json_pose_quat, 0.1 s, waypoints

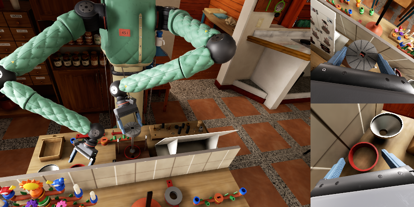R 674 -347 72, 50 -50 -71, -71 -70 0, 110. L 628 -56 280, 62 26 -74, 38 -92 0, 87. Base. Camera 1236 -127 975, -73 21 -65, 21 97 9
{"right": {"position": [0.674, -0.347, 0.072], "rotation": [0.148, 0.853, -0.356, 0.353], "gripper": 0.110}, "left": {"position": [0.628, -0.056, 0.280], "rotation": [0.070, -0.916, -0.181, -0.352], "gripper": 0.087}, "base": [0.000, 0.000, 0.000]}

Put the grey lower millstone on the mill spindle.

{"left": {"position": [0.630, -0.056, 0.275], "rotation": [0.070, -0.915, -0.181, -0.353], "gripper": 0.076}}
